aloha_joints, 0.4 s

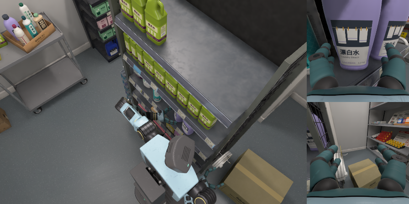R joints -41 33 -44 122 76 75 19, 292 -205 105, 95 -32 0, -32 -95 0, 90, tips 19 -53 131, 19 53 131, -19 53 131, -19 -53 131. L joints -7 78 -58 95 52 61 92, 383 325 69, 82 -57 1, -57 -82 0, 112, tips 18 70 129, 19 -69 129, -19 -69 129, -19 69 129. Torso joints 733. Base. Camera -169 -183 1655, 28 39 -88, 78 -62 -3
[-0.126, 1.369, -1.019, 1.659, 0.912, 1.067, 1.598, 1.00, 0.018, 0.070, 0.129, 0.019, -0.069, 0.129, -0.019, -0.069, 0.129, -0.019, 0.069, 0.129, -0.712, 0.576, -0.772, 2.128, 1.321, 1.310, 0.324, 0.80, 0.019, -0.053, 0.131, 0.019, 0.053, 0.131, -0.019, 0.053, 0.131, -0.019, -0.053, 0.131, 0.733, 0.000, 0.000, 0.000]

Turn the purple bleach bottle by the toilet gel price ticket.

[-0.336, 1.296, -1.015, 2.049, 1.394, 1.170, 0.909, 1.00, 0.018, 0.070, 0.129, 0.019, -0.070, 0.129, -0.019, -0.070, 0.129, -0.019, 0.070, 0.129, -0.713, 0.577, -0.772, 2.129, 1.321, 1.310, 0.323, 0.80, 0.019, -0.052, 0.131, 0.019, 0.053, 0.131, -0.019, 0.053, 0.131, -0.019, -0.053, 0.131, 0.733, 0.000, 0.000, 0.000]
